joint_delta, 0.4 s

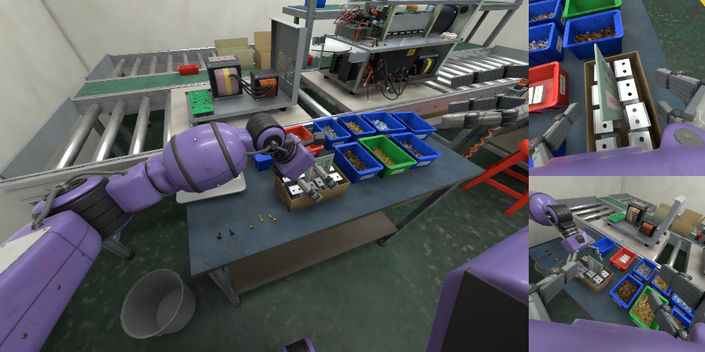R joints 9 55 81 117 -71 88 -24, 425 -473 306, 76 45 -47, 51 -86 -1, 128. L joints 104 27 -63 95 -108 59 -3, 529 -294 68, 1 -65 -76, -100 -2 1, 128. Torso joints 249. Camera 226 -26 473, 64 -23 -74, -33 -94 0

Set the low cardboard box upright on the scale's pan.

R500500500500500500500501 L452505496501477442470500
